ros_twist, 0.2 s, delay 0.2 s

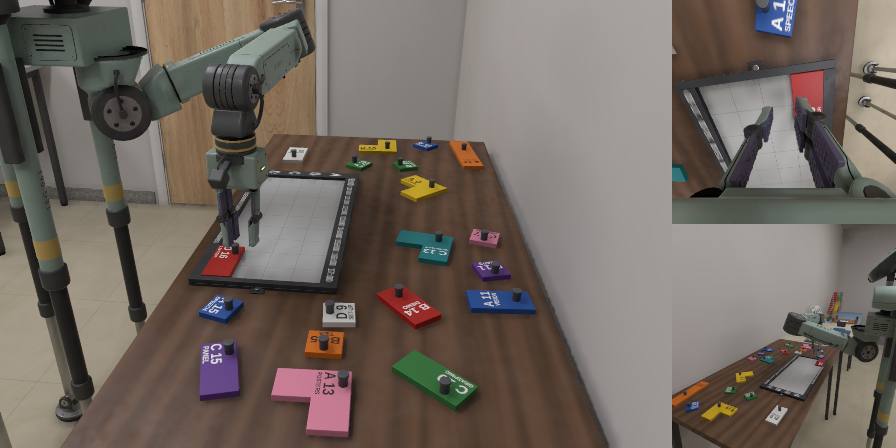R 517 -216 76, 0 0 -100, -99 14 0, 28. Base. Camera 764 -1048 517, -9 89 -44, 99 11 1

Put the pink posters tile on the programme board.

twist: {linear: {x: 0.144, y: -0.201, z: 0.002}, angular: {x: 0.02, y: -0.01, z: -0.46}}
gripper: {position: 0.028}
cmd_vel: {linear: {x: 0.000, y: 0.000}, angular: {z: 0.00}}
